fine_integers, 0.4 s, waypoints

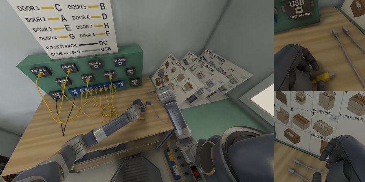R 509 -232 175, 60 28 -75, 24 -96 -16, 14, tips 17 27 106, 17 67 108, 6 43 74, -10 41 66, -22 39 60. L 488 -127 25, 10 -49 -87, -99 -13 -4, 11, tips 17 -28 107, 17 -66 108, 6 -44 75, -10 -41 66, -21 -39 59. Base. Head -9 48. Camera 111 -14 648, 66 -11 -74, -16 -99 0
50851,-23177,17450,-27237,-2575,-9734,1386,1741,2658,10640,1747,6740,10806,629,4348,7420,-989,4057,6596,-2157,3940,5960,48846,-12734,2462,20733,-18295,5894,1121,1736,-2841,10657,1738,-6566,10773,645,-4359,7451,-991,-4057,6566,-2143,-3928,5923,0,0,0,-1643,8342

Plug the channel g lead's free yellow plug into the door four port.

50851,-23189,17450,-27251,-2587,-9737,1393,1744,2642,10641,1749,6743,10801,628,4350,7430,-991,4061,6610,-2124,3968,5878,49358,-12774,256,20923,-18264,5749,1031,1736,-3034,10658,1721,-6369,10774,642,-4367,7477,-1025,-4062,6548,-2104,-3894,5887,1,1,-2,-1668,8342
